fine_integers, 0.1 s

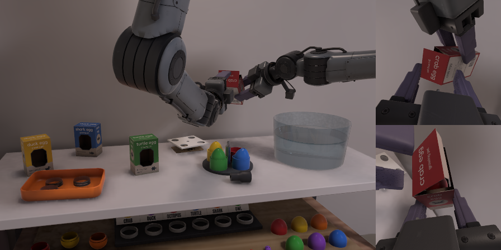R 523 -6 201, 82 37 -44, 57 -40 72, 48. L 479 63 226, 80 -56 20, 17 -11 -98, 59. Base. Camera -522 402 371, 95 -21 -25, -21 -98 0
52278,-601,20070,19261,15404,14845,4808,47895,6300,22614,-7520,14444,-17685,5922,0,0,0

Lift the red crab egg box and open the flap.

52400,-655,20889,18374,15339,14811,4334,46533,7373,22302,-7681,14641,-17588,5622,-4,7,-1
